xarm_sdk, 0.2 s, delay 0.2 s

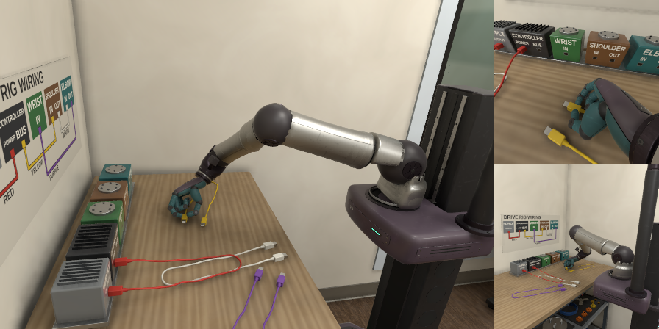R 598 -228 829, 6 55 -84, 99 -10 0, 4, tips 18 33 107, 18 59 109, 6 45 63, -10 41 57, -21 38 54. Base. Camera 651 678 1380, -24 -90 -37, -97 23 7
arm.set_servo_cartesian([598.3, -228.0, 828.6, 179.8, -33.3, 84.1])
arm.set_gripper_position(36)
arm.move_thumb(18.4, 32.9, 106.9)
arm.move_index(18.5, 59.0, 108.9)
arm.move_middle(6.4, 44.9, 63.0)
arm.move_ring(-10.0, 40.7, 57.3)
arm.move_little(-20.8, 37.7, 53.6)
base.move(0.0, 0.0, 0.0)

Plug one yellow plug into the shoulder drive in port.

arm.set_servo_cartesian([607.6, -231.7, 880.2, 179.8, -33.3, 75.3])
arm.set_gripper_position(0)
arm.move_thumb(20.6, 55.8, 91.7)
arm.move_index(23.6, 35.9, 92.0)
arm.move_ring(-10.4, 41.1, 57.2)
arm.move_little(-20.1, 37.7, 54.0)
